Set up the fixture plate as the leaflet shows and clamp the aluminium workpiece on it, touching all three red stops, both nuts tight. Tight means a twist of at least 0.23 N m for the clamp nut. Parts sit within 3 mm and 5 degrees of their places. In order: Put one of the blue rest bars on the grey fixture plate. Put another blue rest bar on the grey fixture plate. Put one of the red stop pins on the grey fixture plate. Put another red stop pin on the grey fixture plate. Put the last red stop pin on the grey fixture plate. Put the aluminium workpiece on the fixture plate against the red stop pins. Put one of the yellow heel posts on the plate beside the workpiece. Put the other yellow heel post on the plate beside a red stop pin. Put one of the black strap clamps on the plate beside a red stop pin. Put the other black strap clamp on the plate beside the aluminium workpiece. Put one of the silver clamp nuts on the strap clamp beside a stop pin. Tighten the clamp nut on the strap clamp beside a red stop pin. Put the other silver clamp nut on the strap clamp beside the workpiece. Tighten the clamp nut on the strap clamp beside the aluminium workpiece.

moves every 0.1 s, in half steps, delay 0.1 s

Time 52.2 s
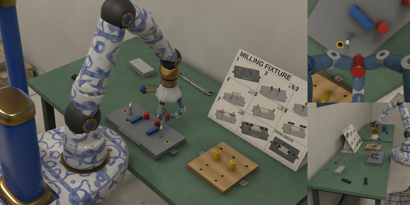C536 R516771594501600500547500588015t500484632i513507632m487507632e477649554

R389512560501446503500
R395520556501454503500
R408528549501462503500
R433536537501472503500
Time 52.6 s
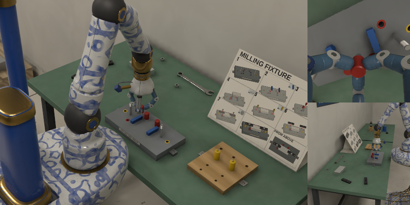C536 R491776608501600500508500600015t500484632i513507632m487507632e473650560

R461538521501482503500
R482526509
hold
R500500500500500500500
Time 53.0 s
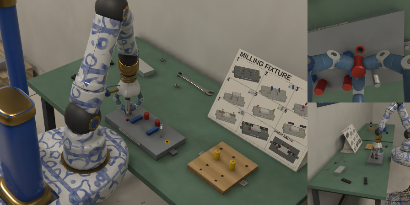C536 R486781611500600500500500600015t500484632i513507632m487507632e475652565

hold
hold
hold
R500502500499500502500
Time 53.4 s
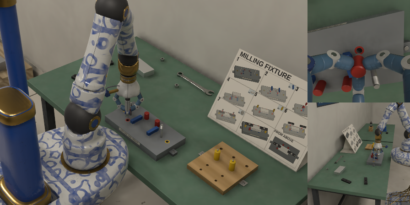C536 R486782611500600500500500600015t500484632i513507632m487507632e475652565

R499508502
R501510503499500502500
R499510502497500501500
R499510502
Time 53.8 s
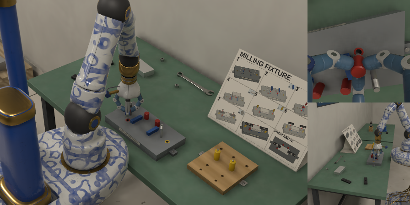C536 R486784611499600499500501600015t500484632i513507632m487507632e477654567

R500510500
R500510500
R500510500
R500510500
